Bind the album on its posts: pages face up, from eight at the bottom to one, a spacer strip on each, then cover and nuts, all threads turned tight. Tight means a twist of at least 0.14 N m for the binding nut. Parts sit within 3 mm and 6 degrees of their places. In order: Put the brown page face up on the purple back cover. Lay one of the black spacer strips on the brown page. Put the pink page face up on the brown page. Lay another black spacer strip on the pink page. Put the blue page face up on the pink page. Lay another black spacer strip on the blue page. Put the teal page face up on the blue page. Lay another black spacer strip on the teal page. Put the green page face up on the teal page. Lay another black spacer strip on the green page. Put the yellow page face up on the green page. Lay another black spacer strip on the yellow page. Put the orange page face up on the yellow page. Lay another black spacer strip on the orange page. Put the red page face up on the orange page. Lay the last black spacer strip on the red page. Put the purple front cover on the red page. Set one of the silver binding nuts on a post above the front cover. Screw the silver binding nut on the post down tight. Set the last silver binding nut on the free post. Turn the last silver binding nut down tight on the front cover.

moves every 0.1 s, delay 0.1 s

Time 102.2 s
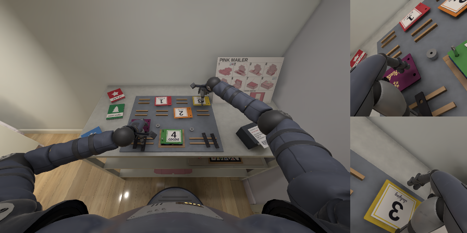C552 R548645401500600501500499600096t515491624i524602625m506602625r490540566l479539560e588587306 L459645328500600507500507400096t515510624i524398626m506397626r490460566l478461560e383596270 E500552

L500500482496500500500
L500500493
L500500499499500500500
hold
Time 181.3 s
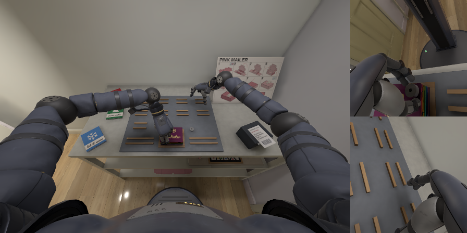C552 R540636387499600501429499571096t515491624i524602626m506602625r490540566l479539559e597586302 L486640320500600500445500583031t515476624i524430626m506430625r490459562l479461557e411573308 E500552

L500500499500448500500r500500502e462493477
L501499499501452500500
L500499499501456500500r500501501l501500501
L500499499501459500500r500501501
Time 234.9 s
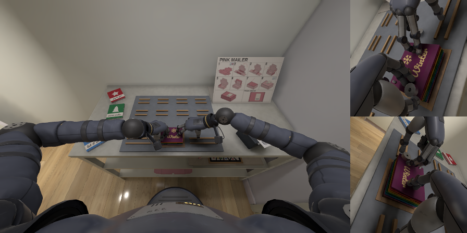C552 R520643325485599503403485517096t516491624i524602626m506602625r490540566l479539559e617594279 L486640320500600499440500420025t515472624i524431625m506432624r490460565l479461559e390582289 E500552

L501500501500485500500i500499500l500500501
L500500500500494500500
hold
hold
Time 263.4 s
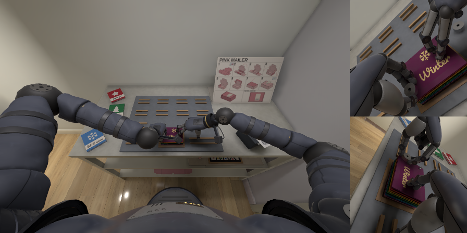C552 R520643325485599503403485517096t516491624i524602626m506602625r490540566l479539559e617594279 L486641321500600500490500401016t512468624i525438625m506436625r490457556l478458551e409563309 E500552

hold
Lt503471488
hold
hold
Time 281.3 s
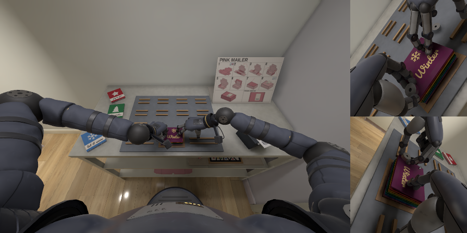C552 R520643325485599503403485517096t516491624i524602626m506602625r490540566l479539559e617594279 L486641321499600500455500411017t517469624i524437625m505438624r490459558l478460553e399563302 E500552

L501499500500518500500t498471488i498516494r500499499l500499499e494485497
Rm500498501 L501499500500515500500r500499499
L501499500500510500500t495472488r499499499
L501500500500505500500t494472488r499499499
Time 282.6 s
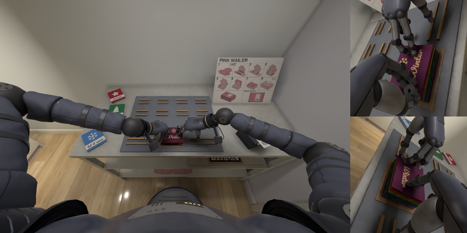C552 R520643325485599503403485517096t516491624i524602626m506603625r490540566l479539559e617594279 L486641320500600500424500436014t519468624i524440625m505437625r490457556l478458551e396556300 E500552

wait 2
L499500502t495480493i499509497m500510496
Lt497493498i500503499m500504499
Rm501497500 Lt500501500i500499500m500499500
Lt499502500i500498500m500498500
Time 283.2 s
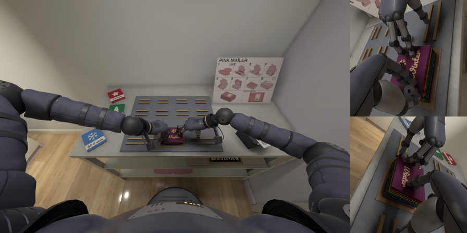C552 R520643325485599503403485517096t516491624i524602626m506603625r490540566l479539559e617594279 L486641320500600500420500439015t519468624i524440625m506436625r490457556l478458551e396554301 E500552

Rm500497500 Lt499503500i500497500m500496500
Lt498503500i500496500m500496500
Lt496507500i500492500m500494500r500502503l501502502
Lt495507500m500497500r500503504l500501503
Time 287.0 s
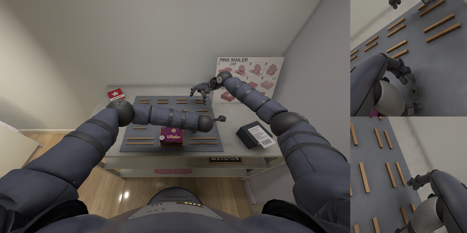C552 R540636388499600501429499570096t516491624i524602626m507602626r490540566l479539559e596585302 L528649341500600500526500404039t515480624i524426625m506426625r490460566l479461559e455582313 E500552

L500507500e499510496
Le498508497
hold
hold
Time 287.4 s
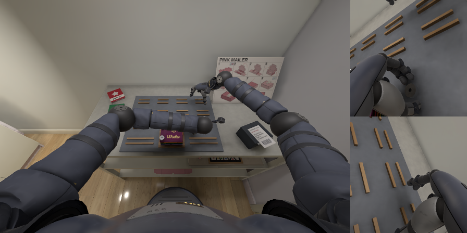C552 R540636388499600501429499570096t516491624i524602626m507602626r490540566l479539559e596585302 L528652341500600500526500404039t515480624i524426625m506426625r490460566l479461559e455587311 E500552

hold
Lt500491500i500508500m500508500
Lt500487500i500511500m500512500
Lt500489500i500511500m500511500
Lt500496499i500501500m500502499
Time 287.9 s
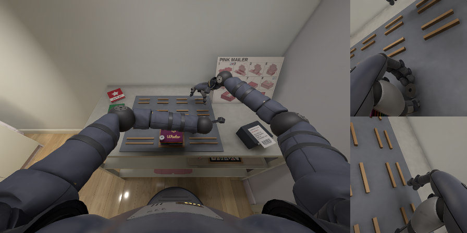C552 R540636388499600501429499570096t516491624i524602626m507602626r490540566l479539559e596585302 L528651341500600500526500404026t515473624i524432625m506433625r490460566l479461559e455587311 E500552

Lt501493498i499501499m500502498r500500498l500500498
Lt501489497i499502499m500504498r500500497
Li499504499m500505498l501500497
Li500505499m500506498r500500497
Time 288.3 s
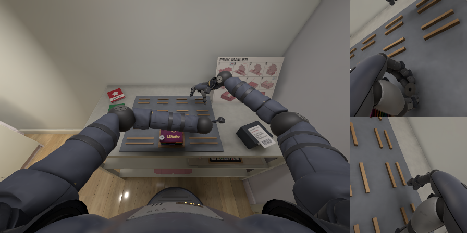C552 R540636388499600501429499570096t516491624i524602626m507602626r490540566l479539559e596585302 L528651341500600500526500404020t515470624i523435625m506434625r490460564l479461558e455587311 E500552

Li500506499m500507498r500500497l501499498
Ll500500498
Lt500490497m500506498r500500497l500500498
L500497500
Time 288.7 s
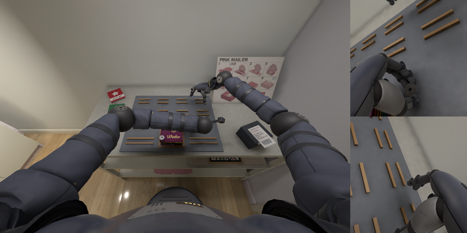C552 R540636388499600501429499570096t516491624i524602626m507602626r490540566l479539559e596585302 L528651341500600500526500404019t515469624i524436625m506435625r490460561l479460555e455587311 E500552

L500493500i499504499r500499497l500499498e498502499
L498484499
L493474498
L483467498r500499498l500499498
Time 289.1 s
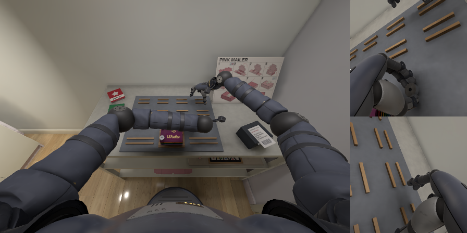C552 R540636388499600501429499570096t516491624i524602626m507602626r490540566l479539559e596585302 L527648341500600500526500404019t515469624i524436625m506435625r490459558l479459553e454587311 E500552

L469467496
L456475494e455487504
L449486493r499498499e449490499
L446495493e447494494
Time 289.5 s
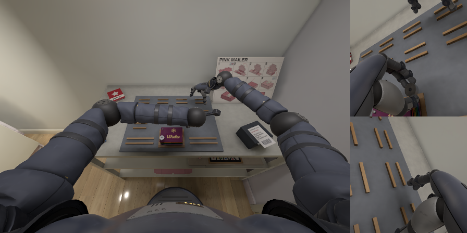C552 R540636388499600501429499570096t516491624i524602626m507602626r490540566l479539559e596586302 L515635339500600500526500404019t515469624i524436625m506435625r490458556l478459551e441581313 E500552

L446499492e446496489
L449501492e449495486
L454500493e455493485
L466500495
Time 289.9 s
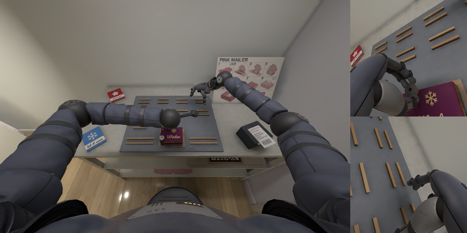C552 R540636388499600501429499570096t516491624i524602626m507602626r490540566l479539559e596586302 L493634336500600500526500404019t515469624i524436625m506435625r490457556l478458551e418579309 E500552

L481500498
L492500499
hold
hold
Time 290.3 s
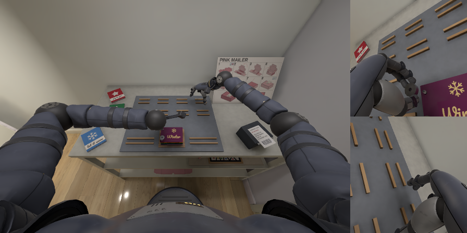C552 R540636388499600501429499570096t516491624i524602626m507602626r490540566l479539559e597586302 L483634334500600500526500404019t515469624i524436625m506435625r490457556l478458551e409578305 E500552

hold
hold
L503501500
L506502500
L508504500
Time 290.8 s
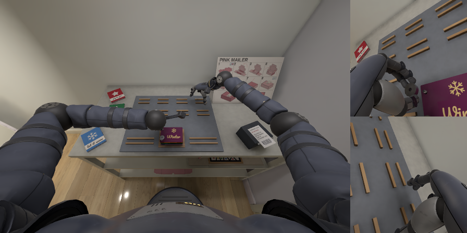C552 R540636388499600501429499570096t516491624i524602626m507602626r490540566l479539559e597586302 L483634334500600500526500404019t515469624i524436625m506435625r490457556l478458551e409578305 E500552

L508507500
L505509500t499490497
L502510500
L500508500
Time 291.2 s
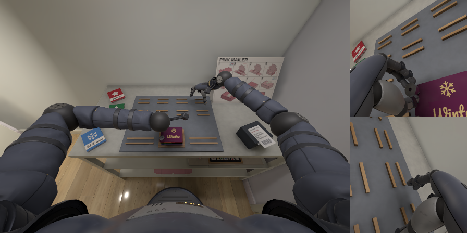C552 R540636388499600501429499570096t516491624i524602626m507602626r490540566l479539559e596585302 L486637334500600500526500404019t515469624i524436625m506435625r490457556l478458551e412580306 E500552

L500506499
hold
hold
hold
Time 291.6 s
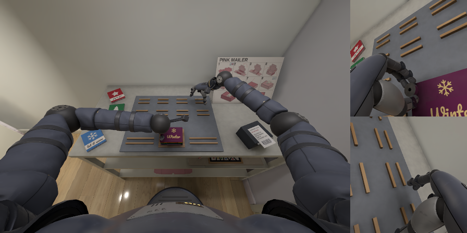C552 R540636388499600501429499570096t516491624i524602626m507602626r490540566l479539559e596586302 L486639335500600500526500404019t514470624i524436625m506435625r490457556l478458551e412581306 E500552

L500502500500507500500
L500502500500516500500t500491498
L499502500499530500500e475484492
L499502500499544500500
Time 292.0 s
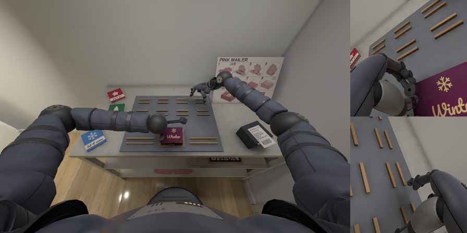C552 R540636388499600501429499570096t516491624i524602626m507602626r490540566l479539559e596586303 L486640335500600500511500401019t514470624i524436625m506436625r490457556l478458551e410580305 E500552

L500502500499551500500m500504499e464475484
L500502499499553499500
L500502499500549499500i499502499e481470492
L500503499500544499500e494465501
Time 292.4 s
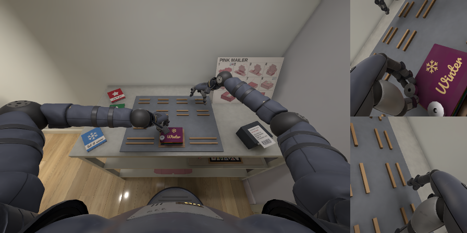C552 R540636388499600501429499570096t516491624i524602626m507602626r490540566l479539559e597586303 L486640334499600500442499419019t514470624i524437625m506436625r490457556l478458551e397570300 E500552

L500502499499539499500
Re500500500 L501502500499531499500e511465510
L501502500500525499500
Re500499500 L500502501500523500500e507492505
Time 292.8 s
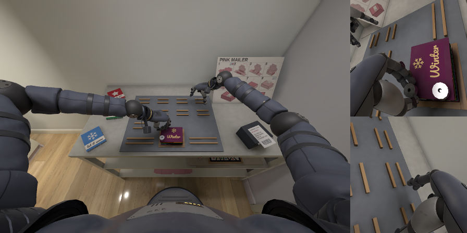C552 R540636388499600501429499570096t516491624i524602626m507602626r490540566l479539559e597586302 L486640334500600500409499458019t514470624i523437625m506436625r490457556l478458551e397555301 E500552

L501502501500522500500
L501502500500525500500
L501502500500530500500
L501502500499534499500
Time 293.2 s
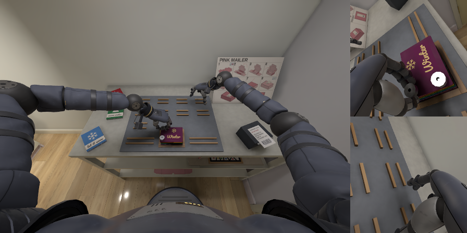C552 R540636388499600501429499570096t516491624i524602626m507602626r490540566l479539559e597585303 L486640335499600501400499492019t515470624i523436625m506436625r490457556l478458551e399556303 E500552

L501502500499539499500
L501502499499547500500e528519515
L501502499500552500500
L502501499499554500500e545508521
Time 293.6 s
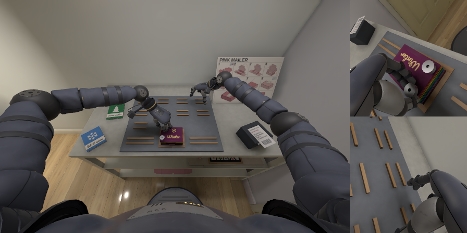C552 R540636388499600501429499570096t516491624i524602626m507602626r490540566l479539559e597585302 L486640335499600501414499551019t515470624i523436625m506437625r490457556l478458551e405566306 E500552

L502501499499555500500
L502502499499555500500e548500516
L502502499500555500500
L501501498500555500500m500502500e543496511
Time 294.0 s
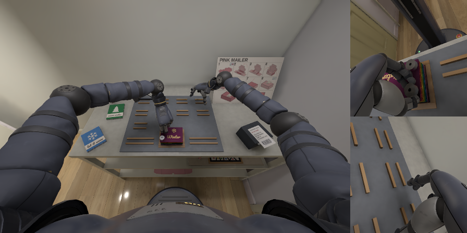C552 R540636388499600501429499570096t516491624i524602626m507602626r490540566l479539559e597585302 L486640335500600501476499597019t516470624i523436625m506437624r490457556l478458551e423568313 E500552

L501501498499555501500
L501501498499555501500e533492505
L501501498500552501500
L501501498500548500500t497490497i500503499
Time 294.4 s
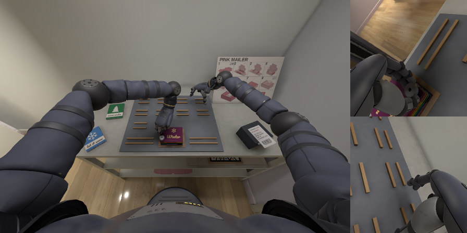C552 R540636388499600501429499570096t516491624i524602626m507602626r490540566l479539559e596585302 L486640335500600500553499585019t516470624i523436625m506437625r490457556l478458551e439565316 E500552

L501501498499537500500e511490501
L500501498499521501500
L500501498500509501500
hold
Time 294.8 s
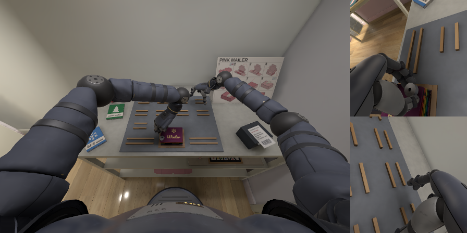C552 R540636388499600501429499570096t516491624i524602626m507602626r490540566l479539559e596585302 L486640335500600500584500554019t515470624i524436625m506436625r490457556l478458551e444562317 E500552

hold
Lt498493498i500502500
L500501498500498500500t499497500i500501500m500501500
L500501498500490500500t500501500i500499500m500499500
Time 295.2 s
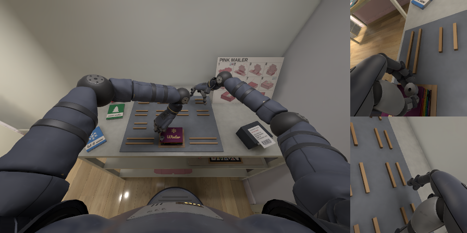C552 R540636388499600501429499570096t516491624i524602626m507602626r490540566l479539559e596585302 L486640335500600500584500554019t515470624i524436625m506436625r490457556l478458551e444561317 E500552

L500501499499479499500t500502500i500498500m500498500
L500501499499464499500t500503500i500496500m500496500
L500500500500453500500t500503500m500496500e484510498
L499500500500448500500i500499500
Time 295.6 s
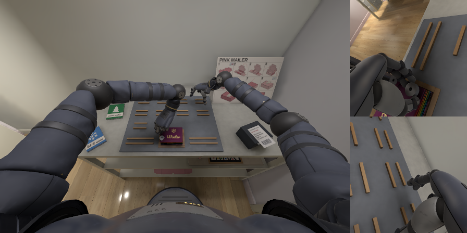C552 R540636388499600501429499570096t516491624i524602626m507602626r490540566l479539559e596585302 L486640334500600500557500582025t515473624i524433625m506433625r490457556l478458551e441565317 E500552

L499499500500447500500t500502500m500498500r500501501l500501501e469506495
L499499500500447500500i500499500r500501502
L500499500500447500500r500502506l501502505e459503490
L500500500500446500500r500501504l501501504
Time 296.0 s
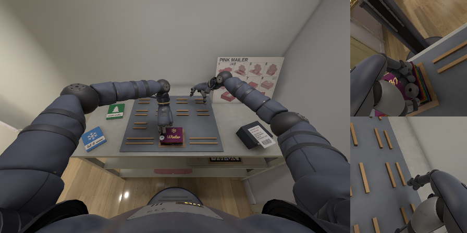C552 R540636388499600501429499570096t516491624i524602626m507602626r490540566l479539559e597585302 L486640334499600500482500598029t515475624i524432625m506430625r490458557l478459552e429567315 E500552

L500499500501446499500r500501506e451497483
L499499499501447499500i500499501r500501505l500500502
L499499499500447500500
L500500499500447500500r500500502l500500502e462487480
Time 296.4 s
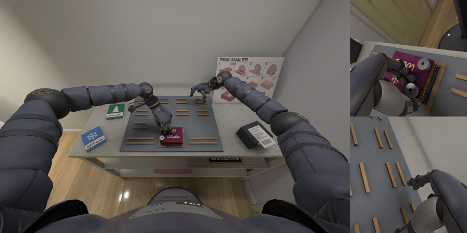C552 R540636388499600501429499570096t516491624i524602626m507602626r490540566l479539559e597585302 L486640335499600500417499556030t515475624i524430625m506430625r490460564l478460556e410567308 E500552

L501499500501450499500t500501500r500500501e473475486
L501499500501460499500l501500502
L500499499501471500500e495473498
L500500499500476500500
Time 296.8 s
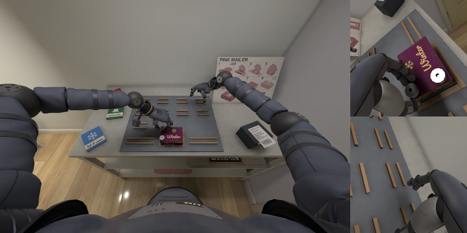C552 R540636388499600501429499570096t516491624i524602626m507602626r490540566l479539559e597585302 L486640335499600500400499493031t514476624i524430626m506430625r490460566l478461558e399559303 E500552

L500499500500478500500l500500501
L500500499500478500500e499491499
L501499498500476500500e489519493
Re500501500 L500500499500474500500e483537488
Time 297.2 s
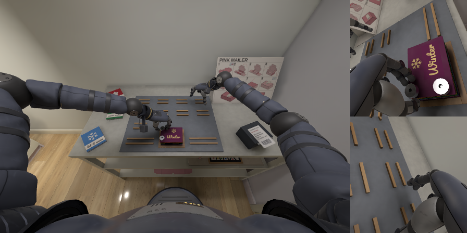C552 R540636388499600501429499570096t516491624i524602626m507602626r490540566l479539559e596585302 L485640334499600500408499461031t514476624i524430626m506430625r490460566l478461559e399550303 E500552

L499499501500472499500e486540487
L499500502500470500500t501495500i500507500m500505500e492541489
L500500501501462501500
L500500501501453500500t500495500i500507499m500505500
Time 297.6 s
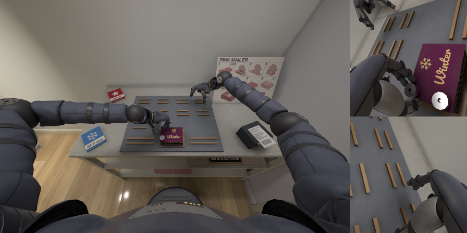C552 R540636388499600501429499570096t516491624i524602626m507602626r490540566l479539559e597586302 L486640334499600499433499426026t515474624i524433626m506433625r490460566l478461559e394566298 E500552

L501499501501448500500t500496500i499502499m500505500e526527512
L501499500500448500500t500499500i499503500m500501500
L501499500501455500500t501495499i499504499m500501499r500500499l501500499
L500500500500464501500t502490497i499507498m500503498r500500497l501500497e531515512
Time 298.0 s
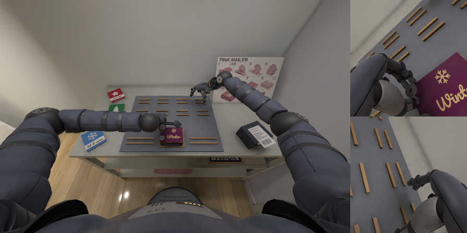C552 R540636388499600501429499570096t516491624i524602626m507602626r490540566l479539559e596586302 L486639335501600500500500400021t514472625i524436626m506436626r490460566l478461559e403579301 E500552

L500500500500480501500t503489497m500504498
L501499500500498501500i499506499r500500497l501500497
L500499500500518501500t503492498i499505499m500503499r500500497l500500498
L500500500500535500500l500500498
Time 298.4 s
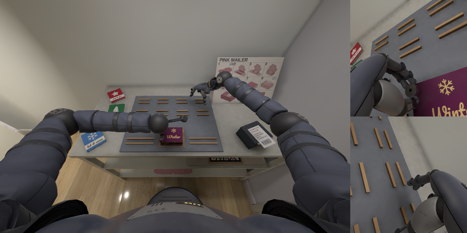C552 R540636388499600501429499570096t516491624i524602626m507602626r490540566l479539559e596586302 L485640335500600500520500402019t515471624i524437626m506437625r490460562l479461556e410583304 E500552

L500500500500546500500t501492498r500500497l500500498e465478486
L500500499500551500500t499491498l500499498
L500500499499553500500t499490497i499506498r500499497l500499498e473471488
L500500498499551500500t499489497i499507498m500503499l500499498e484464496
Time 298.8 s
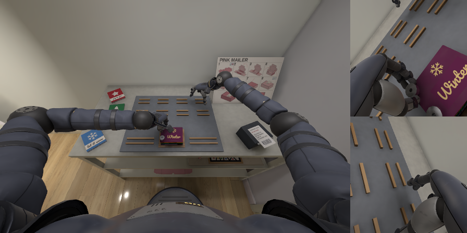C552 R540636388499600501429499570096t516491624i524602626m507602626r490540566l479539559e597586302 L486640335499600500454500411019t516471624i524437626m506437625r490460559l478460553e398575299 E500552

L500500499499543499500r500499498
L500500499499533499500r500499499l500499499e502469506
L500500500500528499500t500492498m500503499r500499499l500499499
L500500500500527500500t500493499i499506499r500498499
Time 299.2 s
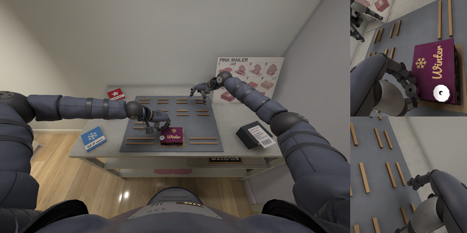C552 R540636388499600501429499570096t516491624i524602626m507602626r490540566l479539559e597586302 L486640334499600500412499452019t515470624i524437626m506437625r490459557l478459552e394562299 E500552

L500500500500527500500
L499500500500526500500m500502500r499499500l501500501
L499500500500527500500t500491497e505514503
L500500500500529500500t500490497i499507498m500503499
